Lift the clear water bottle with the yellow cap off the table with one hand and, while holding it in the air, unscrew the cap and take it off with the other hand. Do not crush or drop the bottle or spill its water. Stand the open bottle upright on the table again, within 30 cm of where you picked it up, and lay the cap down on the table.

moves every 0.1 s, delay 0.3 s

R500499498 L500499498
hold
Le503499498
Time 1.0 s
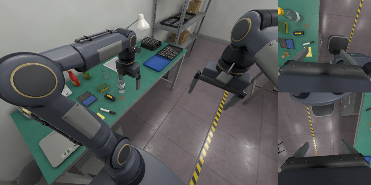C549 R562579312500600500422500563110e562532234 L488603357500600500578500437110e448534289

L500499499
Le506498497
hold
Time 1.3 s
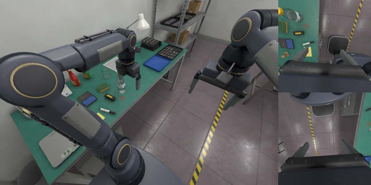C549 R562579312500600500422500563110e562532234 L488603356500600500578500437110e448534289

Le507497496
hold
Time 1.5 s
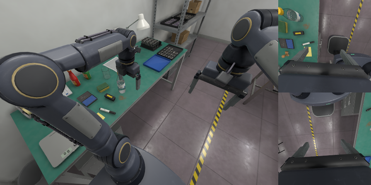C549 R562579312500600500422500563110e562532234 L488603357500600500578500437110e449534289

Le507497496
hold
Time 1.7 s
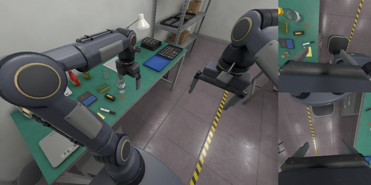C549 R562579312500600500422500563110e562532234 L488603357500600500578500437110e450534289

Le508498496
Le510497495
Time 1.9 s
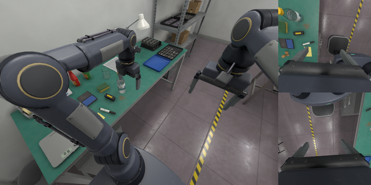C549 R562579312500600500422500563110e562532234 L488603357500600500578500437110e452533288

hold
Le510497496
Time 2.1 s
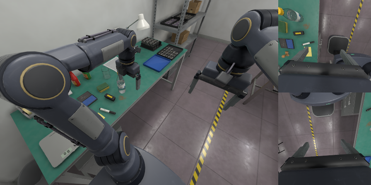C549 R562579312500600500422500563110e562532234 L487603357500600500578500437110e453533287

Le514497494
Le514497494
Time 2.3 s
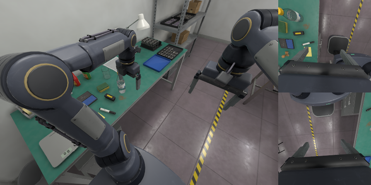C549 R562579312500600500422500563110e562532234 L488603357500600500578500437110e456532286

Le515497494
Le518497494
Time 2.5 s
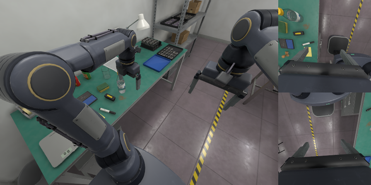C549 R562579312500600500422500563110e563532234 L488603356500600500578500437110e457531285

Le520497494
Le523497493
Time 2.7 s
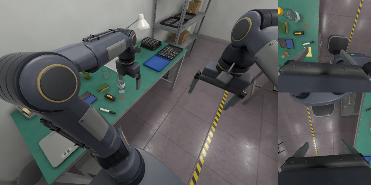C549 R562579312500600500422500563110e562532234 L488603356500600500578500437110e460531284

Le527498493
Le529499494
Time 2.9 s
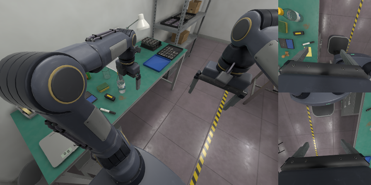C549 R562579312500600500422500563110e562532234 L488603356500600500578500437110e464530283

Le531500494
R499500499500500500460 Le532502495
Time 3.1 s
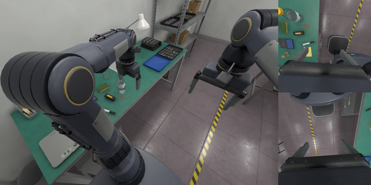C549 R562579312500600500422500563110e562532234 L488603357500600500578500437110e469529282

R497502502500503500460 L497504502503499499500e523502496
R494503506500507500460 L494510507506497498500e508501497
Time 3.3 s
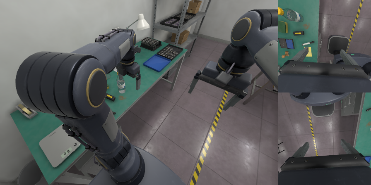C549 R562579312500600500422500563110e562532234 L488603357500600500578500437110e476529281

R489505510501511500500 L491518512510495496500e500500498
R486508514501515500500 L489524516513493495500
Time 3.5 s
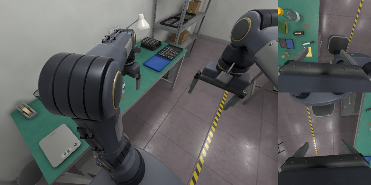C549 R562579312500600500422500563110e562532234 L488603356500600500578500437110e483530280

R486510516500517500468 L487527518514492495500
R485510517500517500500 L487528519515492495500
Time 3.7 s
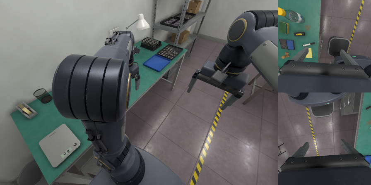C549 R561580313500600500425500567110e561532236 L486605358501600504579502439110e485530279

R484510518500517500500 L486528520515492495500
R485510517500518500500 L486527520515492495500
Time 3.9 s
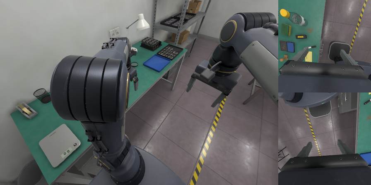C549 R558582317500600500433500575081e559532239 L484611362504599514582504443110e484530279

R485510516501518500500 L486527520516492495500
R485510516501517500500 L486528519516492494500
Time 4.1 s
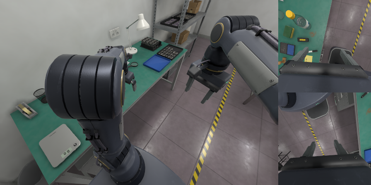C549 R555584321500600500444500583064e557533243 L481617366507597525586507449110e482530280

R484509517500517500500 L486528519516492494500
R485509517500518500500 L486527519515492495500
